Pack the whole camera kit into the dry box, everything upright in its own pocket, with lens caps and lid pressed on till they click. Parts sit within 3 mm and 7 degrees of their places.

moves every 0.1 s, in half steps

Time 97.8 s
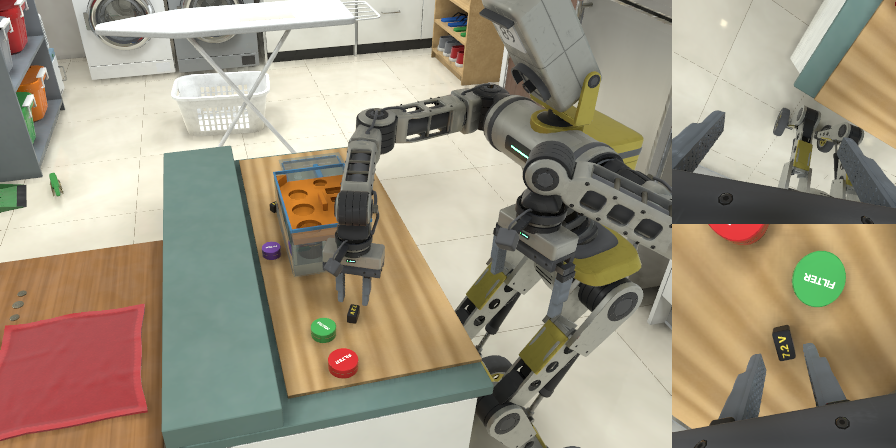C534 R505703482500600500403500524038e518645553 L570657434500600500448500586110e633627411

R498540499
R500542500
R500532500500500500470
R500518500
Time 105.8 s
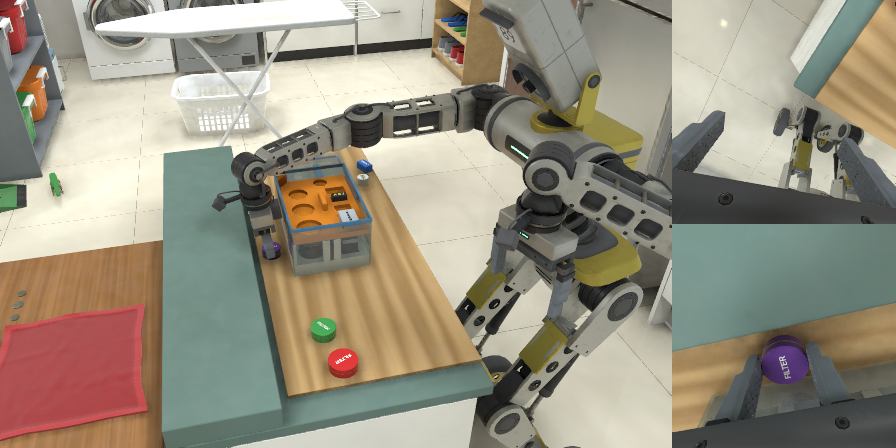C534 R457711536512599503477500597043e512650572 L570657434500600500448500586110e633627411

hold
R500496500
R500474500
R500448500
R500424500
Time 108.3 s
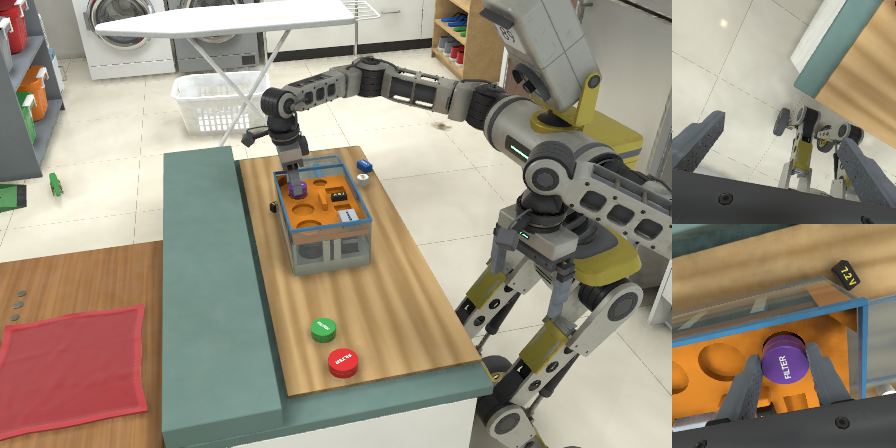C534 R472685562512599503477500597043e516637613 L570657434500600500448500586110e633627411

R500516500
R500514500
R500508500
hold
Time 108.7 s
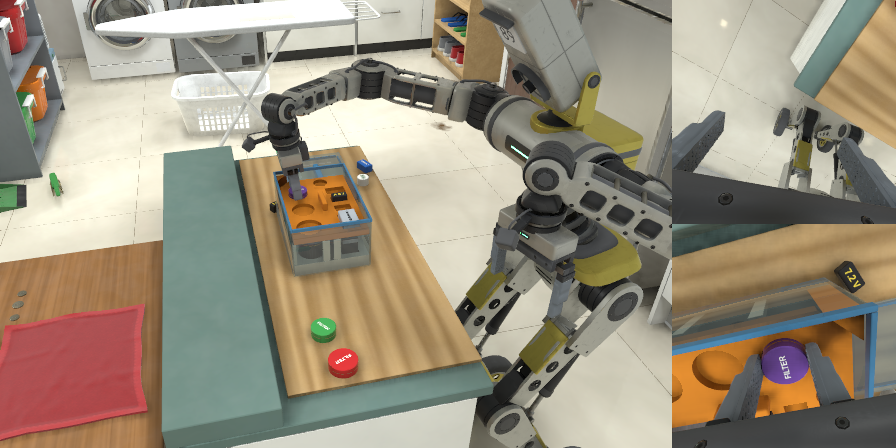C534 R472689563512599503477500597043e516638613 L570657435500600500448500586110e633627411

R500502500
hold
R500502500500500500510
R500502500500500500509
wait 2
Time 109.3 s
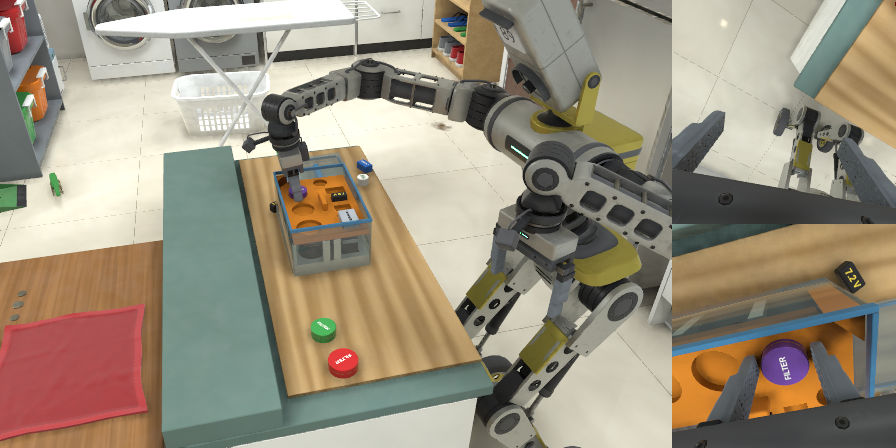C534 R472689563512599503477500597052e516638613 L570657434500600500448500586110e633627411

R500496500
R497478505499494502500
R493460510499484502500
R491460513499466504500
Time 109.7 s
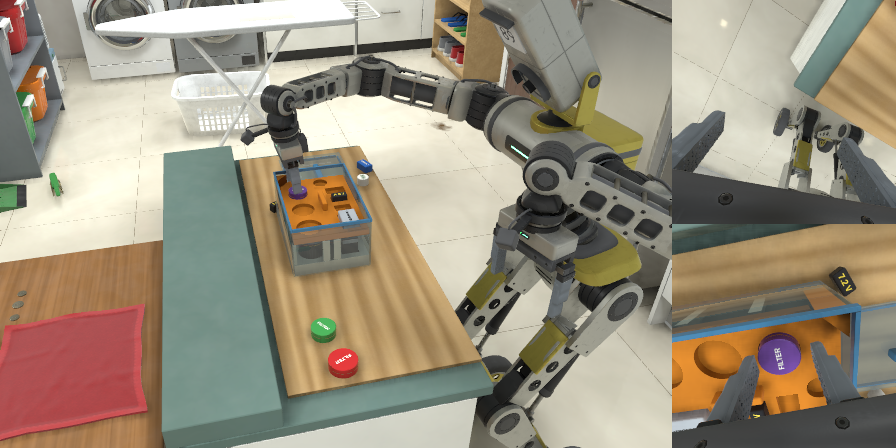C534 R471683564510599503468500595052e516637613 L570657435500600500448500586110e633627411

R488468514498448506500
R487474516497438505500
R487476516497436505503
R487478516496438507500
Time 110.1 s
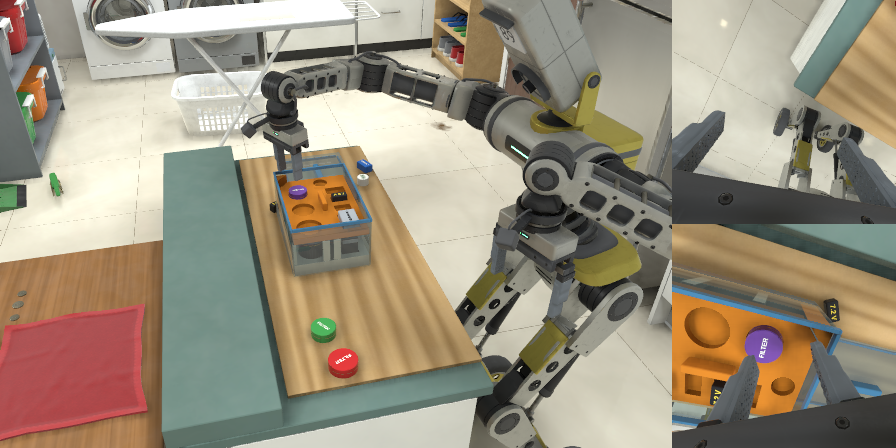C534 R469678567505600504433500575052e517635614 L570657435500600500448500586110e633627411

R486480517494438506500
R486484517493436503500
R488484518493436503500
R487486520493438503500
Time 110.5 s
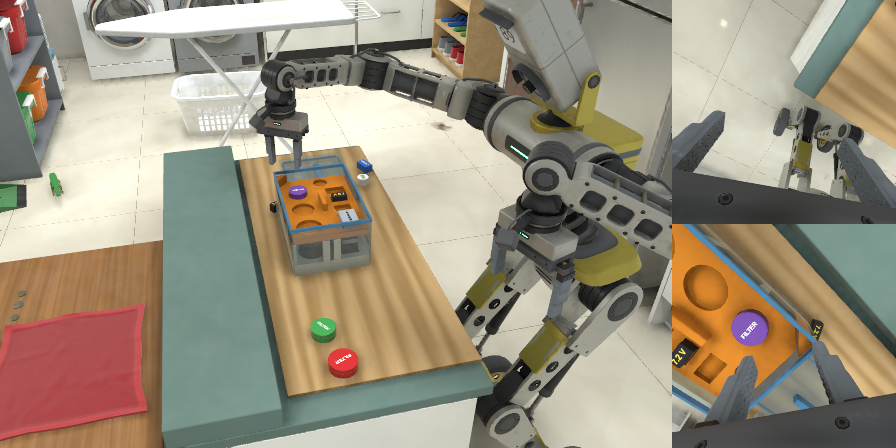C534 R466674571500600500406500535055e518634618 L570657434500600500448500586110e633627411

R487488520493438503500
R484490521493436500500
R486492522493436500500e502494504
R486494522493438500500
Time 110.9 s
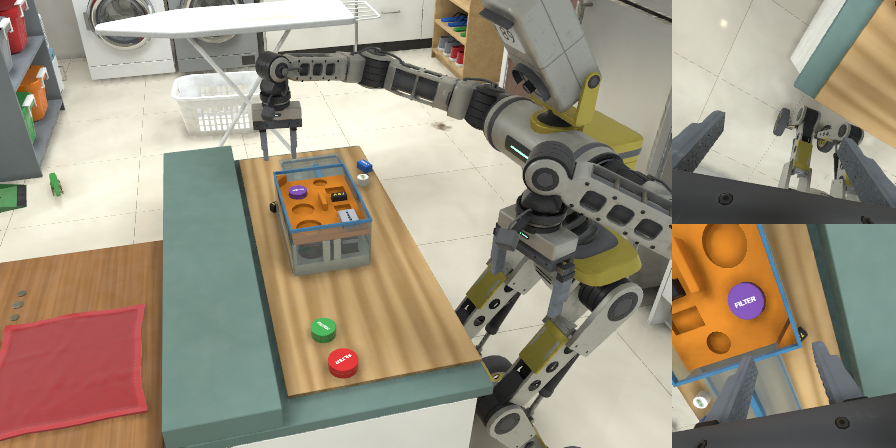C534 R463672575501600495401500488055e519634619 L570657434500600500448500586110e633627411

R486494524494438498500
R487498523493438496500
R486500522495442497500
R485502526497454498500
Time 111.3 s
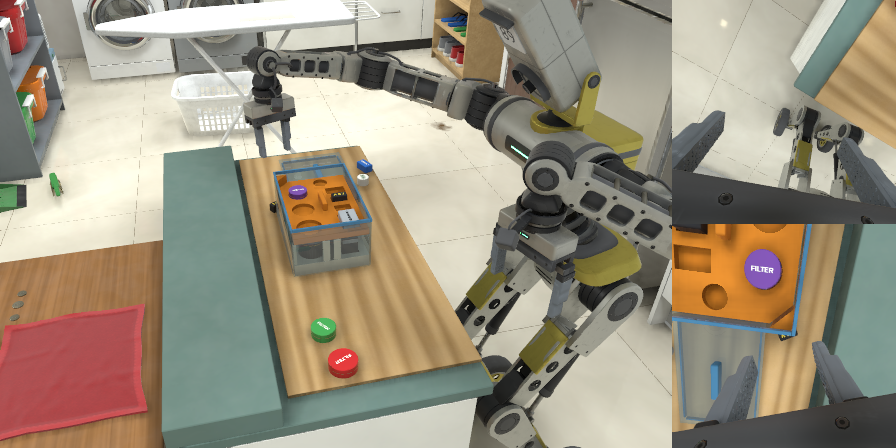C534 R459671581507599491419500441055e518634617 L570657434500600500448500586110e633627411

R485504526497468498500
R490504515498484499500
hold
hold
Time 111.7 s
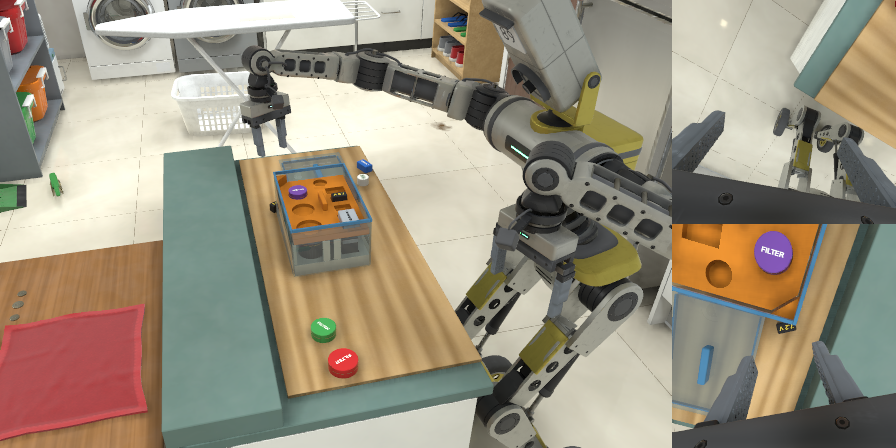C534 R458672584509599491426500433055e518634616 L570657434500600500448500586110e633627411

R500522500
R499548502
R499570502
R500584500
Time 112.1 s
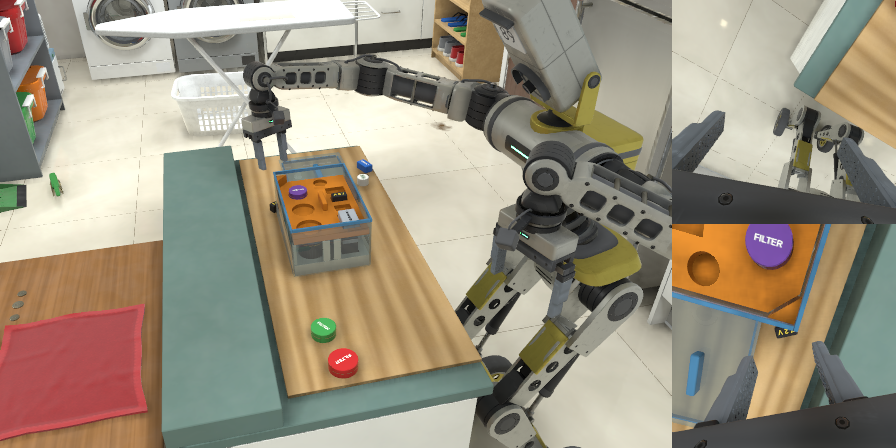C534 R457684584508599491426500433055e518638618 L570657435500600500448500586110e633627411

R501592498
R500592500
R500586500
R500576500
